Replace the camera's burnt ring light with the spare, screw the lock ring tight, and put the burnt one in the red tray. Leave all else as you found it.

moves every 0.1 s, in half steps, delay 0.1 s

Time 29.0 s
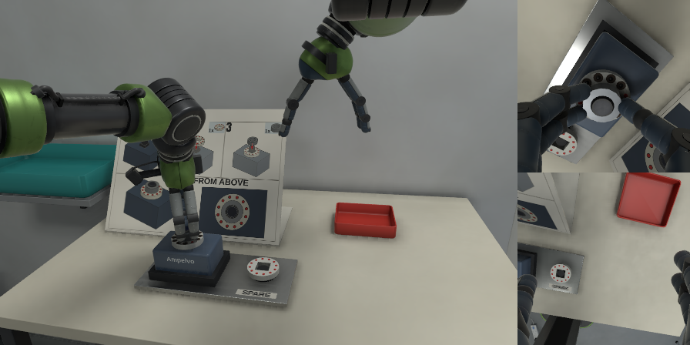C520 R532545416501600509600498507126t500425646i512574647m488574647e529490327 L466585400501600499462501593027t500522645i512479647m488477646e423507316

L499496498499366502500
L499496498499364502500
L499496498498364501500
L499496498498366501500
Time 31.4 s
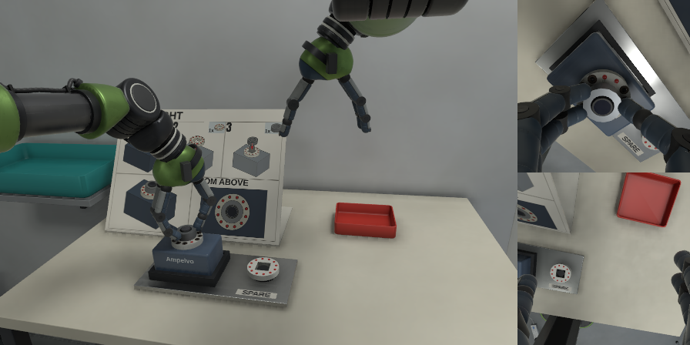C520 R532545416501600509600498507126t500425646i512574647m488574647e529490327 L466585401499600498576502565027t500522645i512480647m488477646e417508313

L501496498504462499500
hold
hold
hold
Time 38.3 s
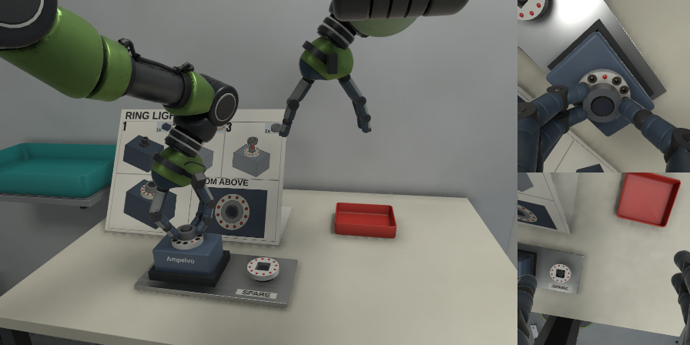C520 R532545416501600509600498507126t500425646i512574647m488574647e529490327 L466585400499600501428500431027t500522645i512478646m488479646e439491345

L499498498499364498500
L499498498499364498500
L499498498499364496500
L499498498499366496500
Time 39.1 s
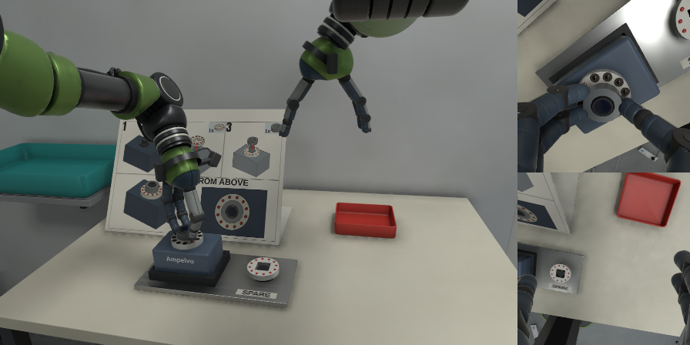C520 R532545416501600509600499507126t500425646i512574647m488574647e529490327 L466585400498600500575501434027t500523645i512478646m488479646e424500336

L500498500501364496500
L498498499503364497500
L498498499503364497500
L498498499504366499500
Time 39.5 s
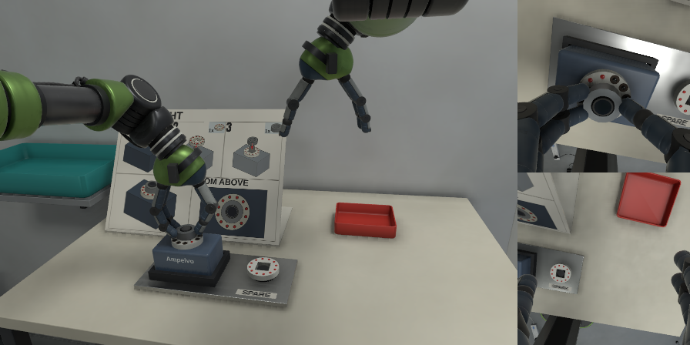C520 R532545416501600509600499507126t500425646i512574647m488574647e529490327 L466585400499600499599501511027t500523645i512478646m488479646e419506321

L499498498504374499500
L499498498504386499500
L500498500505406497500
L500498500503442497500
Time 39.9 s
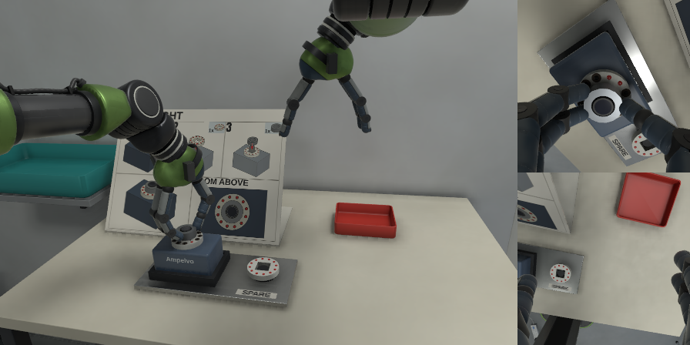C520 R532545416501600509600499507126t500425646i512574647m488574647e529490327 L466585400499600499567501574027t500523645i512479646m488479646e417508312

hold
hold
hold
L500498500502500501500
hold
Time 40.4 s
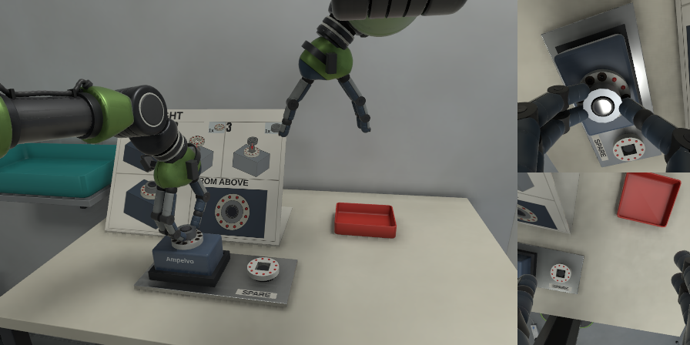C520 R532545416501600509600498507126t500425646i512574647m488574647e529490327 L466585400500600500559500581027t500523645i512478646m488479646e417508312

hold
Lt500489497i500509498m500508498
L498498499500506500500t500496499i500503499m500503499
L501498498500522500500t500501500i500499500m500499500
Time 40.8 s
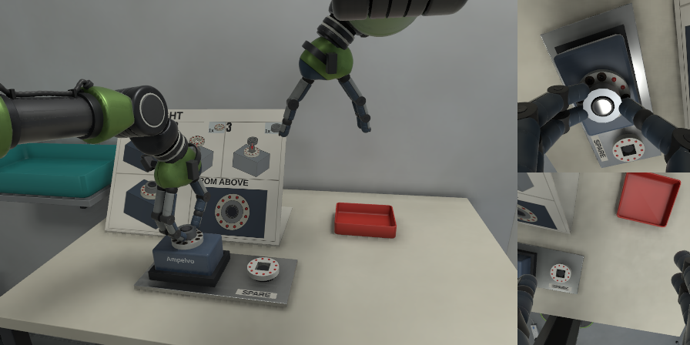C520 R532545416501600509600498507126t500425646i512574647m488574647e529490327 L466585401500600500560500580028t500523645i512478647m488479646e417508312

L499498498500544500500t500502500i500498500m500498500
L499498498500572500500t500503500i500497500m500497500
L499498498500596500500t500504500i500496500m500496500
L501498498501614498500t500506500i500495500m500493500
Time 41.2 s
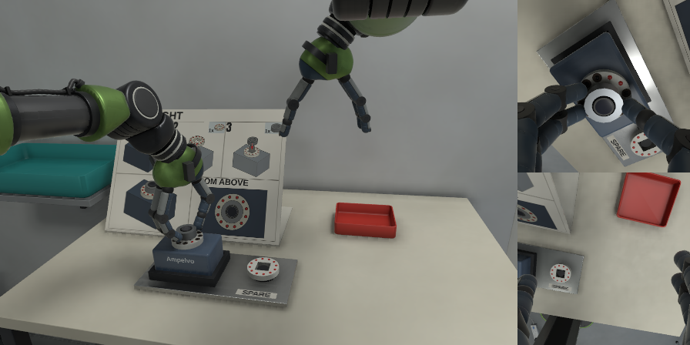C520 R532545416501600509600498507126t500425646i512574647m488574647e529490327 L466585400499600500585501552034t500527645i512475647m488476647e417508314

L501500498501626498500m500495500
L500498500501632498500
L501498498498634499500t500500501
L501496498498634499500
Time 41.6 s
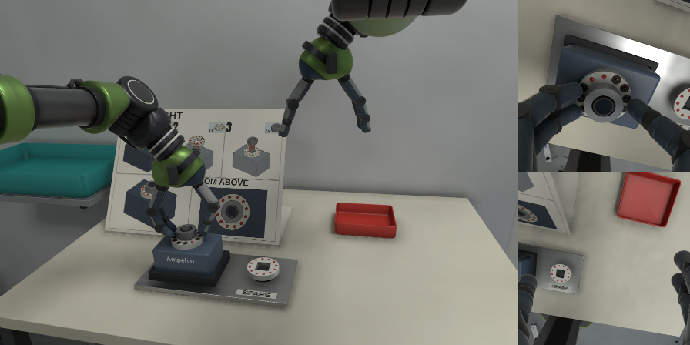C520 R532545416501600509600498507126t500425646i512574647m488574647e529490327 L466585400500600501597500476043t500531645i512471647m488471647e420505326

L499496498498634501500
L499498498498634501500
L497498497498634501500
L497498497498634501500
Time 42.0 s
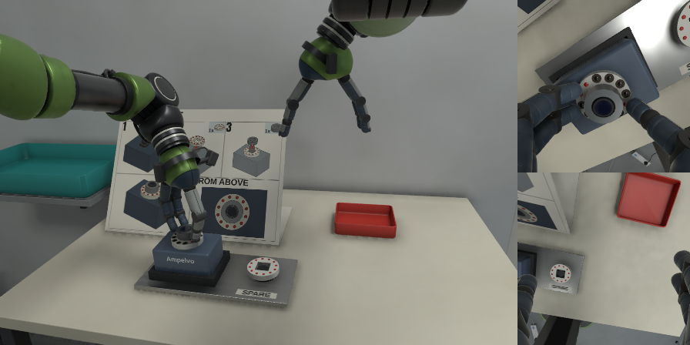C520 R532545416501600509600498507126t500425646i512574647m488574647e529490327 L466585400501600501556500417043t500530646i512471647m488471647e425499337

L497496495499634502500
L497496495499634504500
L497496497499636504500
L497496497501636504500
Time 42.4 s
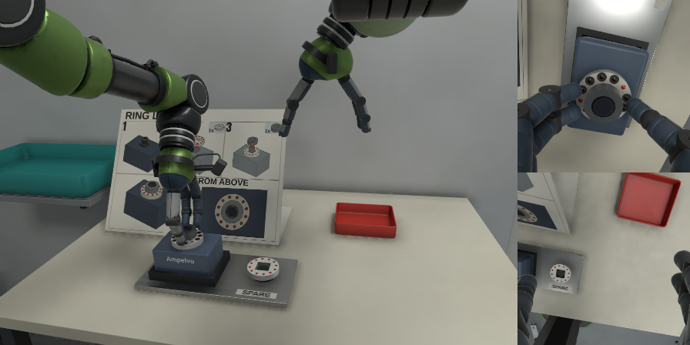C520 R532545416501600509600498507126t500425646i512574647m488574647e529490327 L466585400501600500467500406042t500530646i512471647m488471647e436490348

L497496497501636502500
L497498497501634502500
L496498499501634502500
L496498499501634502500
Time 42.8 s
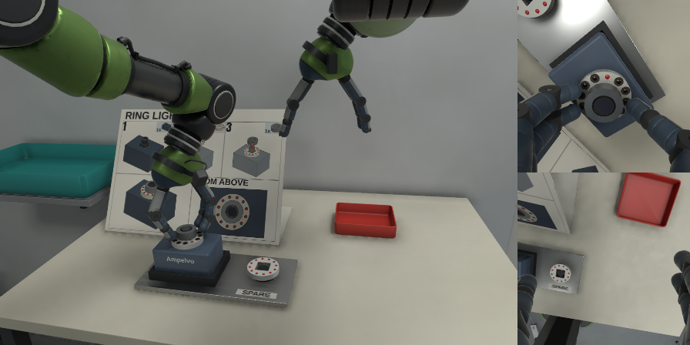C520 R532545416501600509600498507126t500425646i512574647m488574647e529490327 L466585400501600499408501461042t500530646i512471647m488471647e438494341

L496498499501634502500
L498498499504634501500
L498498499504634501500
L498498499504636501500
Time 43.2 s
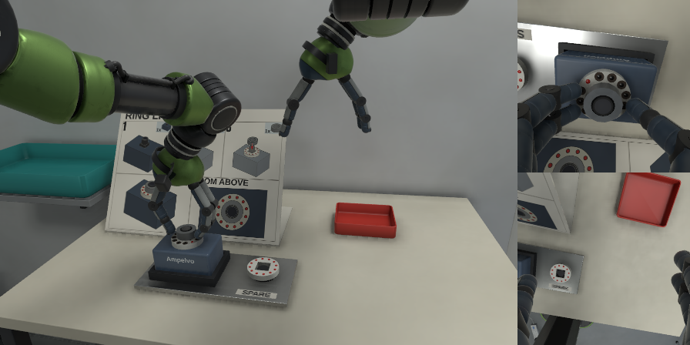C520 R532545416501600509600499507126t500425646i512574647m488574647e529490327 L466585400500600499409501541042t500530646i512471647m488471647e433502328

L498498499504634501500
L498498499502634499500
L500498500502634499500
L500498500502628499500
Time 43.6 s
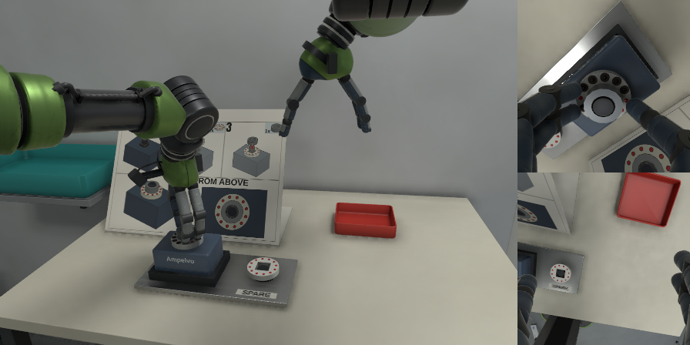C520 R532545416501600509600499507126t500425646i512574647m488574647e529490327 L466585400499600498469502595042t500530646i512471647m488471647e423507316

L500498500503616497500
L499498502503600497500
L499498502503564497500
hold
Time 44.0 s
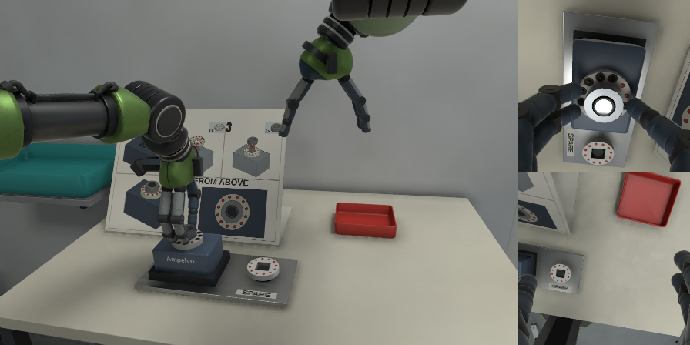C520 R532545416501600509600498507126t500425646i512574647m488574647e529490327 L466585401499600499531501595042t500530646i512471647m488471647e418508312

L500498500502508499500
hold
L501498498
Lt500494500i500506500m500505500
L501498498501500498500t500491500i500508500m500508500
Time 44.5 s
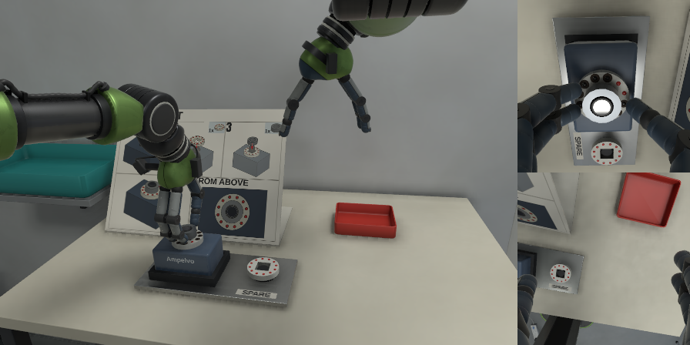C520 R532545416501600509600498507126t500425646i512574647m488574647e529490327 L466585401500600500534500594042t500530646i512471647m488471647e418508311

L501500498t500495498i500504499m500504499
Lt500496500i500504500m500503500
Li500501500
L501498498500498500500t500492498i500506499m500505499
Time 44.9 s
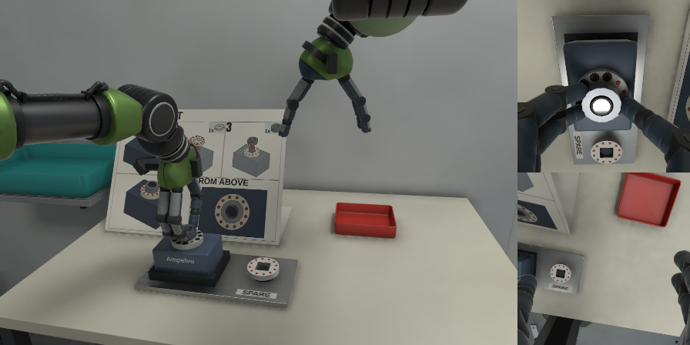C520 R532545416501600509600498507126t500425646i512574647m488574647e529490327 L466585401500600501534499594031t500524646i512477647m488476647e418508311

Lt500487495i500510497m500510497
Lt500484494i500512496m500512496
L499498498500494500500i500512496
L499498498500478500500m500512497
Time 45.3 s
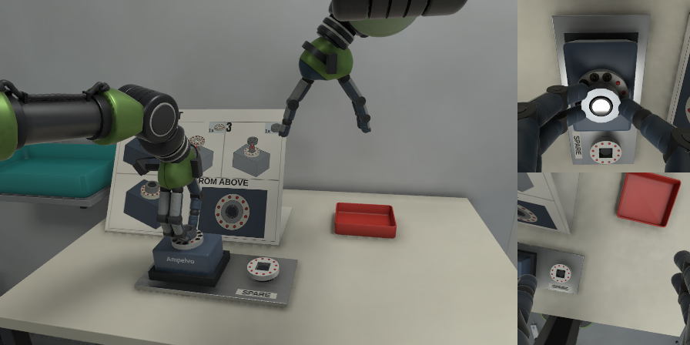C520 R532545416501600509600498507126t500425646i512574647m488574647e529490327 L466585401500600500533500595027t500522645i512478646m488477646e418508311

L499498496500456500500
L499498496500426500500
L499498498500402500500
L499498498502382501500
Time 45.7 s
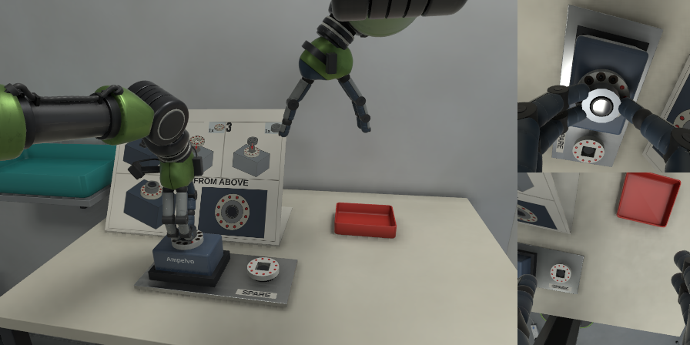C520 R532545416501600509600498507126t500425646i512574647m488574647e529490327 L466585401500600500503500600027t500522645i512479646m488478646e419508312

L499498498502372501500
L501498498502368501500
L501496498499366502500
L501496498499364502500
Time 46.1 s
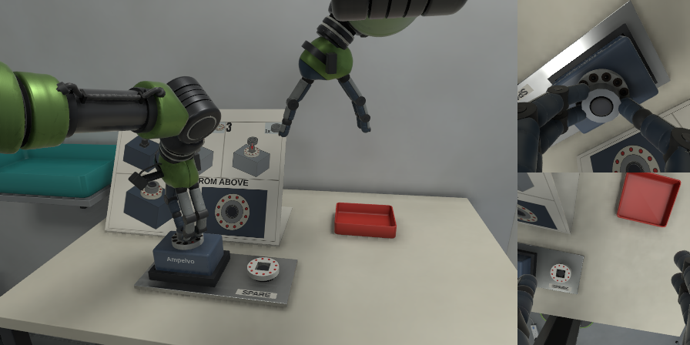C520 R532545416501600509600498507126t500425646i512574647m488574647e529490327 L466585400501600501425500566027t500522645i512479646m488478646e429504322

L501498498499364502500
L501498498499366502500
L501496498498366501500
L500496500498366499500
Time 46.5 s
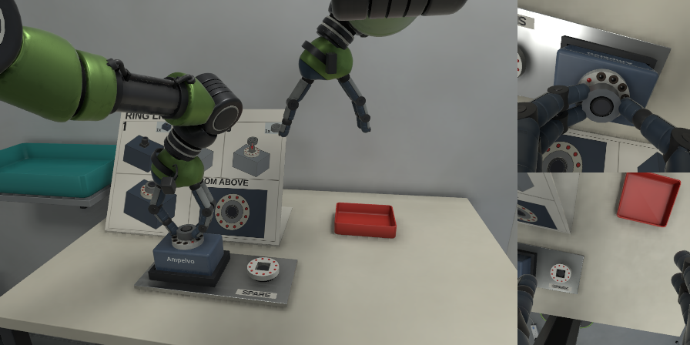C520 R532545416501600509600498507126t500425646i512574647m488574647e529490327 L466585400500600501401500489027t500522645i512479646m488478646e437497336

L500496500498364499500
L501496498498364499500
L499496498498364499500
L499496498498366499500
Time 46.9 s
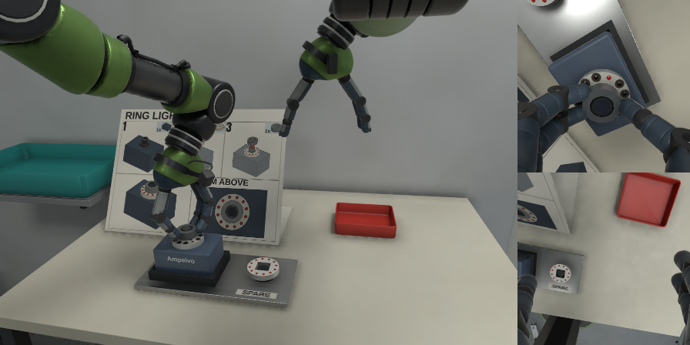C520 R532545416501600509600498507126t500425646i512574647m488574647e529490327 L466585400499600501442500419027t500522645i512479646m488478646e438490347

L498496499499366498500
L498496499499364498500
L498496499501364498500
L498498499501364498500
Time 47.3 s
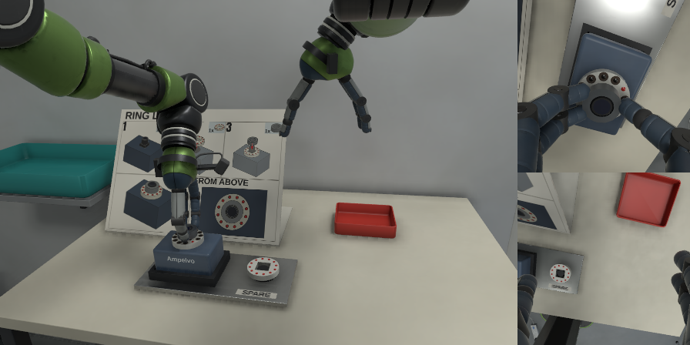C520 R532545416501600509600499507126t500425646i512574647m488574647e529490327 L467585400499600500510500401027t500522645i512479646m488478646e433492347

L500498500501364498500
L500496500501364496500
L500498500501364496500
L498498499501364496500
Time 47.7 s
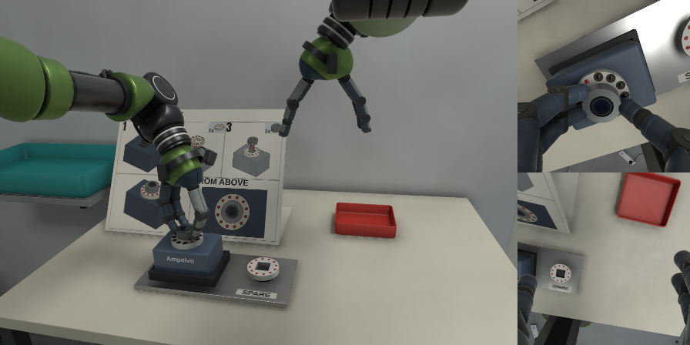C520 R532545416501600509600499507126t500425646i512574647m488574647e529490327 L467585400499600499580501440027t500522645i512479646m488478646e425500336

L499498498501364498500
L499496498502366499500
L499496498502366499500
L499498498502374499500
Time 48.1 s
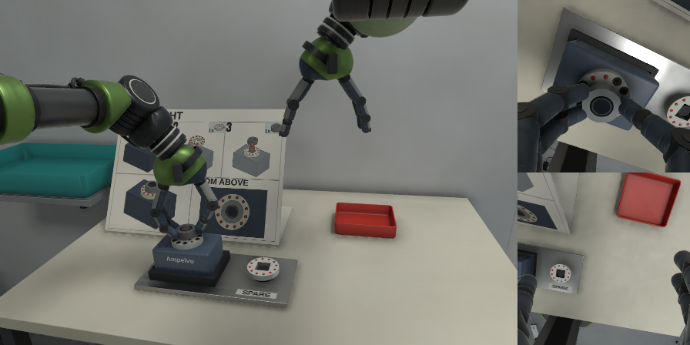C520 R532545416501600509600499507126t500425646i512574647m488574647e529490327 L467585401499600498596501529027t500522645i512479646m488478646e418507318

L499498498502384499500
L499496498504402499500
L501496498504438499500
Li500510498m500512496
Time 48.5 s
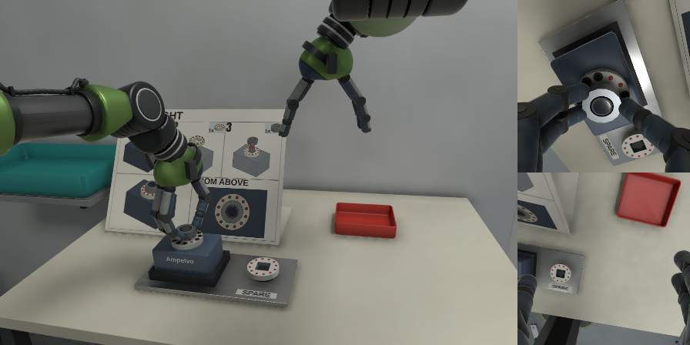C520 R532545416501600509600498507126t500425646i512574647m488574647e529490327 L466585401500600499562500579027t500522645i512479646m488478646e417508312

hold
hold
hold
Lt500491497i500507498m500508497
L501498498500504500500t500498500i500502500m500502500
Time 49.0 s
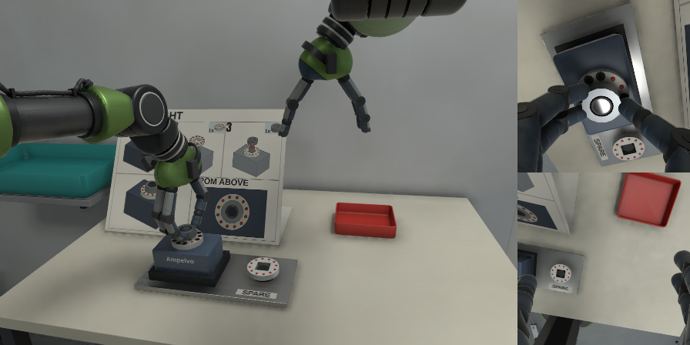C520 R532545416501600509600498507126t500425646i512574647m488574647e529490327 L466585401500600500559500581027t500522645i512479647m488478646e417508312

L501498498500522500500t500501500i500499500m500499500
L499498498500544500500t500502500i500498500m500498500
L499498498500572500500t500503500i500497500m500496500
L499498498500596500500t500505500i500494500m500495500
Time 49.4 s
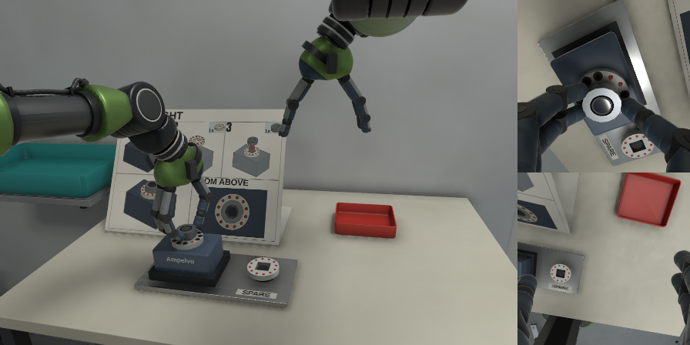C520 R532545416501600509600498507126t500425646i512574647m488574647e529490327 L466585400500600500576501565033t500526645i512476647m488475646e417508313

L501498498501614498500t500506500m500495500
L501498498501626498500t500504500
L500498500499632498500
L500498500498634499500
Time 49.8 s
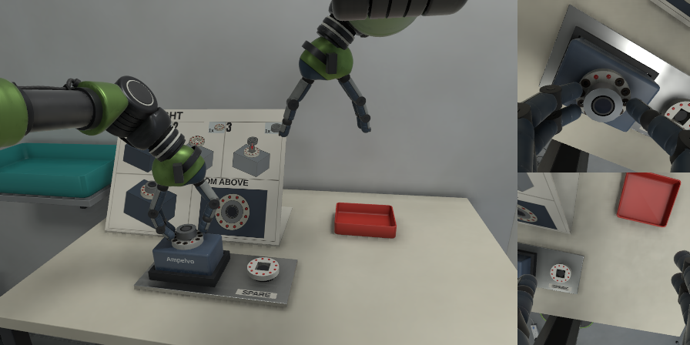C520 R532545416501600509600498507126t500425646i512574647m488574647e529490327 L467585400500600500600500496043t500531646i512471647m488471647e419506323

L500498500498634499500
L499498498498634499500
L499496496498634499500
L497496495498634501500
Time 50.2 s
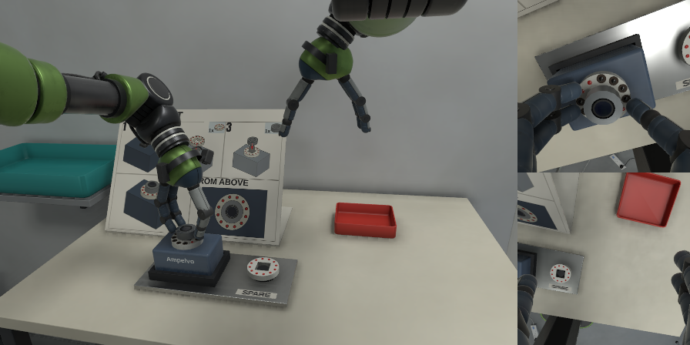C520 R532545416501600509600498507126t500425646i512574647m488574647e529490327 L467585401501600500572500430043t500531646i512471647m488471647e423501334

L497496495499634502500
L497496495499634504500
L497496497499634504500
L496496499499634504500
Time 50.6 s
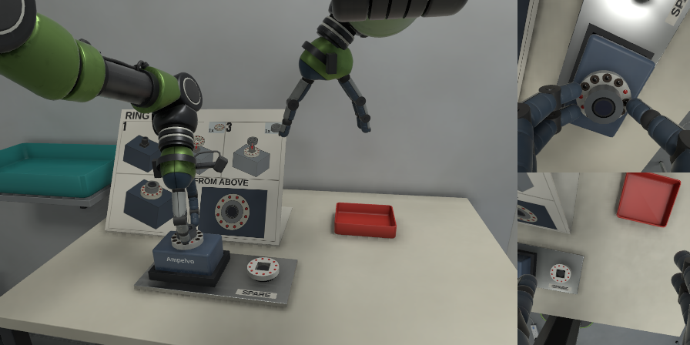C520 R532545416501600509600498507126t500425646i512574647m488574647e529490327 L467585400501600500487500401043t500531646i512471647m488471647e434492347

L497498497499636504500
L495498496501636502500
L497498497501634502500
L494496498501634502500
